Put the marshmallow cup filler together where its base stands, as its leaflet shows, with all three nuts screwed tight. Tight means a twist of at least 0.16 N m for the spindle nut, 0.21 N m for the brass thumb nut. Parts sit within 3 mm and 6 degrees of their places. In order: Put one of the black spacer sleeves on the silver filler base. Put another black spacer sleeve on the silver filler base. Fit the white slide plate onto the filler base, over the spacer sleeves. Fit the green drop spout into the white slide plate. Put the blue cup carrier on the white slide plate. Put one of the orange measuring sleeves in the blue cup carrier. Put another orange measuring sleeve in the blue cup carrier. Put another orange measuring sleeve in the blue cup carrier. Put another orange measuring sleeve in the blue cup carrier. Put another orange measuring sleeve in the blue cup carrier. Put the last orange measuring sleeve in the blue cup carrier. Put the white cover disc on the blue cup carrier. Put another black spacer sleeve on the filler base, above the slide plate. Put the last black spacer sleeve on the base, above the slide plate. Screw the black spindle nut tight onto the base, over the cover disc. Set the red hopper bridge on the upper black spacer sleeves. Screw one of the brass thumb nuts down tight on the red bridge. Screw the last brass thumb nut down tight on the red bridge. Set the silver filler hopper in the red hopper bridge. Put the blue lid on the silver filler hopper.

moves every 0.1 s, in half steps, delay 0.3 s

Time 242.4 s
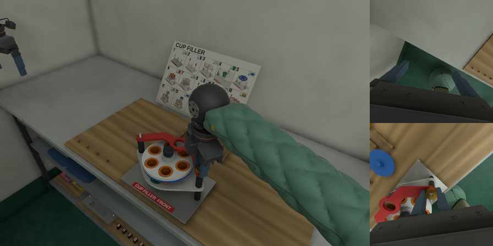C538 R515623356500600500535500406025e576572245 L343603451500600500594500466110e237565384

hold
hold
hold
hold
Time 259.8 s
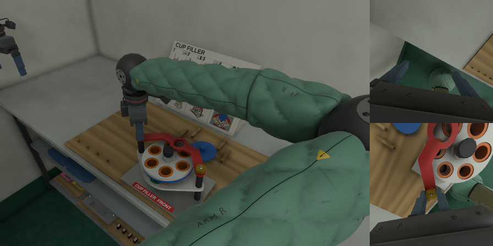C538 R469622388500600500511500401025e556543299 L343604451500600500594500466110e237565383

R501500497500508500500
R501498497500476500500
R501496497500448500500
R501496497500420500500
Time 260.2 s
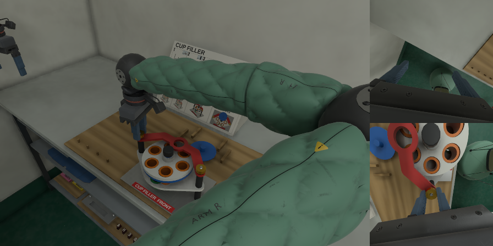C538 R469622388500600500460500408035e555539298 L343604451500600500594500466110e237565383

R501498497500400500500e505526513
R501498497500392500500
R499498498502388499500e505528513
R501498497500386500500
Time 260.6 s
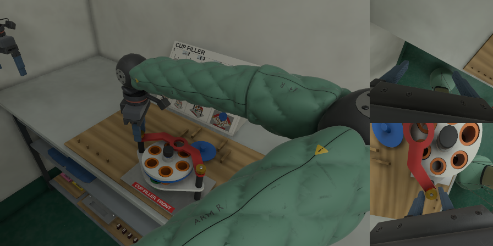C538 R469622388500600500495500400035e556542299 L343604451500600500594500466110e237565383

R500498496500388500500e505530513
R501498497501388502500
R501498497501390502500e503526512
R501498497500388500500
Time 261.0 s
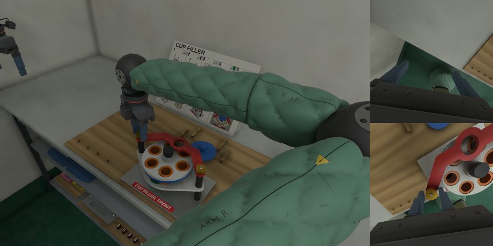C538 R469622388500600500571500429035e557548300 L343604451500600500594500466110e237565383

R501498497500386500500e501522513
R501498497500390500500
R501498497500390500500e503524512
R501498497500390500500
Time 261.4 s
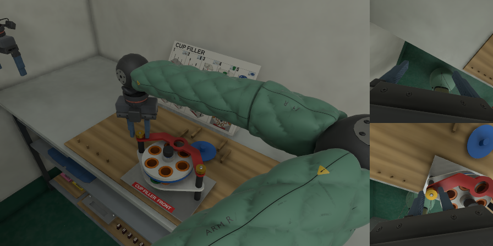C538 R469622388500600500600500507035e559553300 L343604451500600500594500466110e237565383

R501496497500392500500e502520510
R501498497501394502500
R501498497501396502500e500522511
R501498497500394500500
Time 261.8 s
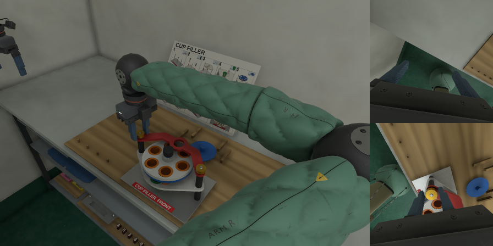C538 R469622388500600500561500579035e560557301 L343604451500600500594500466110e237565383

R501498497500392500500e498516512
R501498497500392500500
R501496497500396500500
R501498497500392500500e500522511
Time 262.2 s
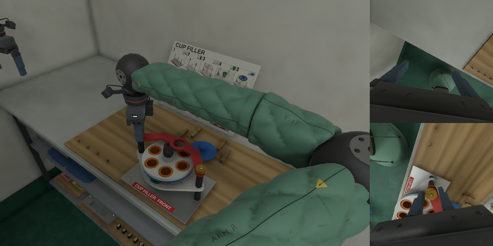C538 R469622388500600500486500599035e561561301 L343603451500600500594500466110e237565383

R501498497500394500500
R501498497500396500500e498516512
R501500497500392500500
R501498497500398500500
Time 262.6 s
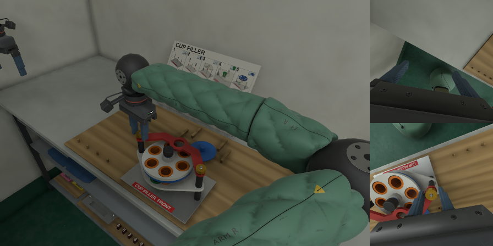C538 R469622388500600500418500557035e561564302 L343604451500600500594500466110e237566383

R501498497500418500500e497512510
R501498497500442500484
hold
hold
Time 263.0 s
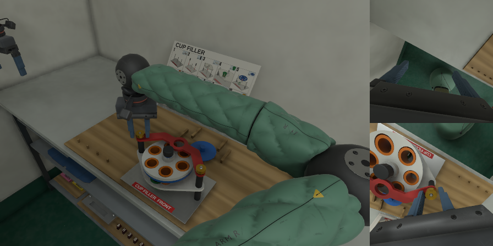C538 R469622388500600500400500492035e562568302 L343604451500600500594500466110e237565383

hold
hold
hold
R501496497500528500490
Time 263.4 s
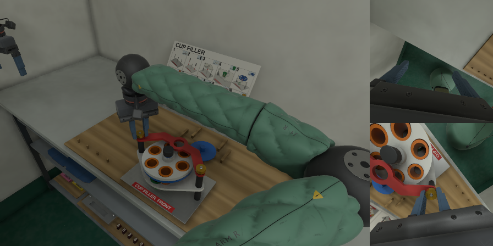C538 R469622388500600500409500459025e562568302 L343604451500600500594500466110e237565383

R501496497500556500500
R501496497500580500500e496492506
R501496497500596500500
R501496497500606500500e494488507
R501496497500608500500
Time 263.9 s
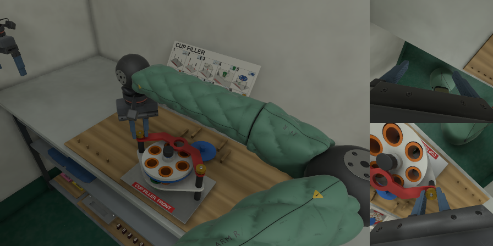C538 R469622388500600500402500479025e562568302 L343604451500600500594500466110e237565383

R501496497500608500500e494488507
R501496497500608500500
R501496497500606500500e492486507
R501496497500608500500
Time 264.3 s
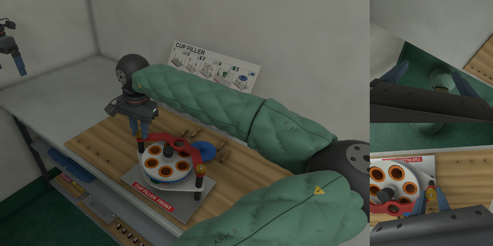C538 R469623388500600500415500552025e561565302 L343604451500600500594500466110e237565383

R501496497500606500500
R501496497500606500500e493484505
R501496497500606500500
R499498498500608500500
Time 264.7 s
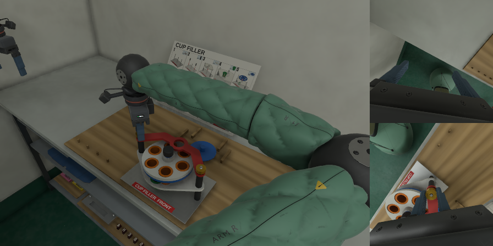C538 R469623388500600500479500598025e561561301 L343604451500600500594500466110e237565383

R499496498500608500500e492486507
R499496498500606500500
R501498497500604500500e490484508
R501498497500606500500
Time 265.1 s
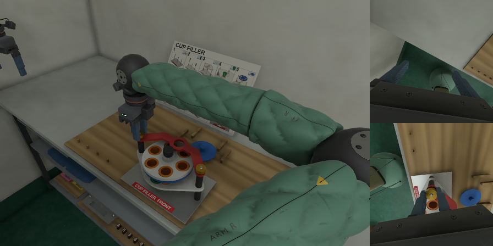C538 R469623388500600500556500583025e560558301 L343604451500600500594500466110e237565383

R501498497500608500500e490482508
R501498497500610500500
R499498498500612500500
R501498497500610500500e488478507
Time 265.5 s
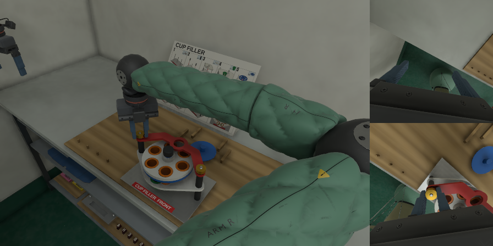C538 R469623388500600500596500527025e559553300 L343604451500600500594500466110e237565383

R501498497500610500500
R501498497500612500500
R501498497500612500500e487480510
R501498497500612500500
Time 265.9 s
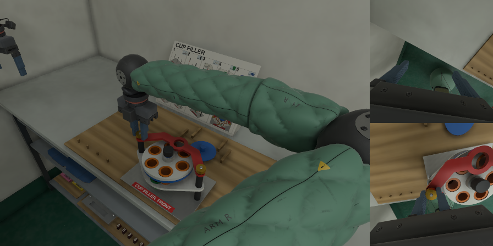C538 R469623388500600500578500437025e558548300 L343604451500600500594500466110e237565383

R501498497500604500500
R501498497500586500500e488482509
R501496497500560500510
R501496497500528500500
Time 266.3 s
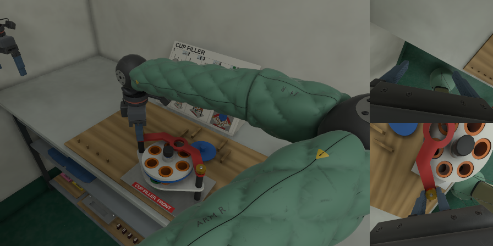C538 R469623388500600500504500400025e556543299 L343604451500600500594500466110e237565383

R501496497500498500500
R501496497500468500500
R501498497500440500500
R501498497500414500500e504524511
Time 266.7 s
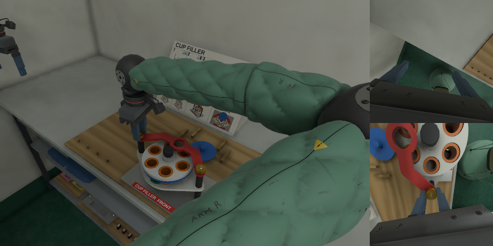C538 R469623388500600500459500409026e555540299 L343604451500600500594500466110e237565383

R501498497500398500500
R499498498500392500500e505528513
R501498497500390500500
R501498497500390500500e508528510
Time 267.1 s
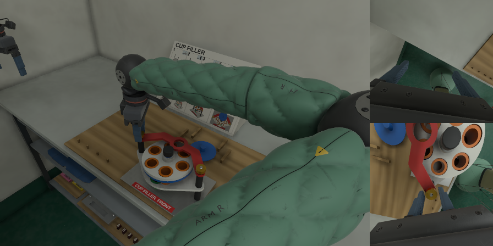C538 R469623388500600500501500400035e556543299 L343604451500600500594500466110e237565383

R501498497501386502500
R501498497500388500500e504526511
R503498497500386500500
R501498497500388500500e503524512
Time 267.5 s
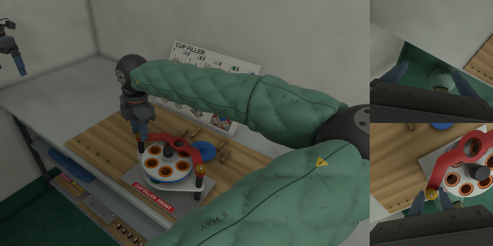C538 R469623388500600500575500433035e558548300 L343604451500600500594500466110e237565383

R501498497500390500500
R499498496500388500500e501520513
R501498497500390500500
R501496497500390500500
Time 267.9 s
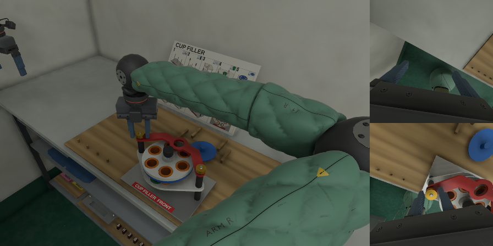C538 R469623388500600500599500512035e559553300 L343604451500600500594500466110e237566383

R501498497500394500500e502522510
R501500497501392502500
R501498497500394500500e500520511
R501498497500394500500
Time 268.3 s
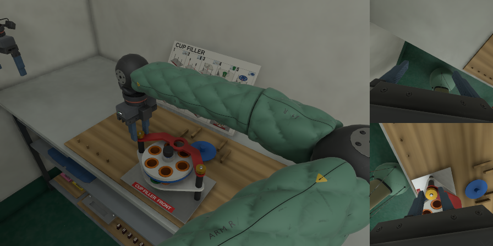C538 R469622388501600500558500582035e560558301 L343604451500600500594500466110e237565383

R501496497500394500500e500518511
R501498497500396500500
R501498497500394500500e498518512
R501500497500392500500
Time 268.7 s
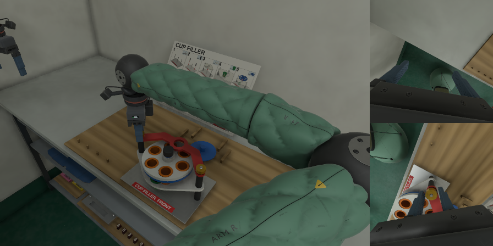C538 R469623388500600500480500598035e561561302 L343604451500600500594500466110e237565383

R501496497500394500500e499518509
R501498497500394500500
R501498497500392500500e498518512
R501498497500406500500
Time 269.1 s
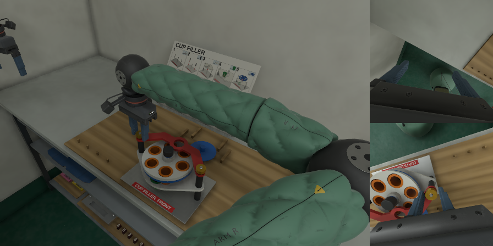C538 R469623388500600500421500562035e562565302 L343604451500600500594500466110e237565383

R501498497500426500484
R501498497500454500500
R501496497
hold
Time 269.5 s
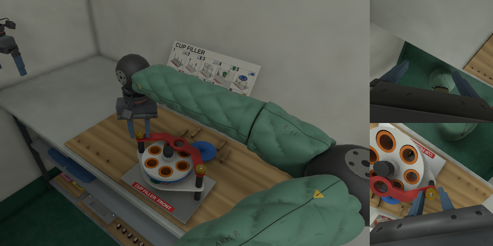C538 R469623388500600500402500479035e562568302 L343603451500600500594500466110e237565383

hold
hold
R501496497500500500490
hold
hold
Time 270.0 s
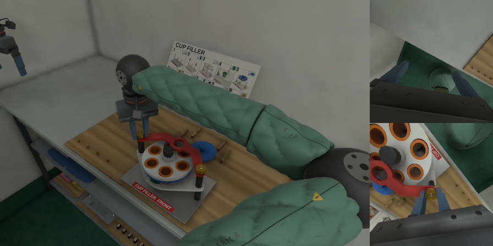C538 R469623388500600500408500460025e562569302 L343604451500600500594500466110e237565383

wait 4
R501494497500526500500e496492506
R501494497500556500500
R501494497500580500500
R501494497500596500500e496492506
R501496497500606500500
R501496497500608500500e495484504
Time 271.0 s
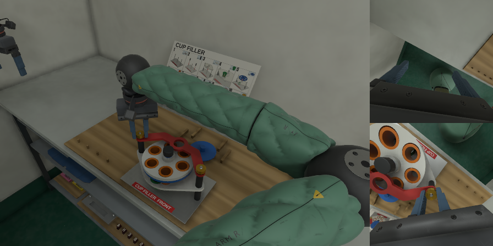C538 R469623388500600500401500486025e562567302 L343604451500600500594500466110e237565383

R501496497500606500500
R501496497500606500500
R501496497500608500500e494488507
R501496497500606500500
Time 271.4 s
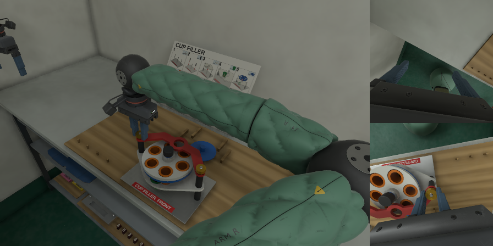C538 R469623388500600500420500560025e562564302 L343604451500600500594500466110e237565383

R501496497500606500500e495486504
R501496497500606500500
R501496497500606500500e495486504
R501496497500608500500
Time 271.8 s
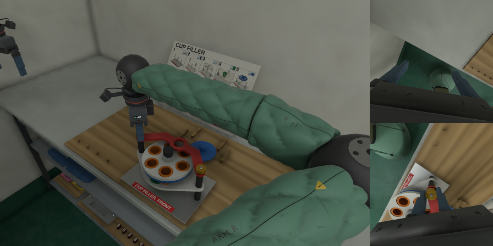C538 R469623388500600500480500598025e561561301 L343604451500600500594500466110e237565383

R501496497500614500500e491480506
R501496497500612500500
R501496497500612500500
R501496497500610500500e490484508
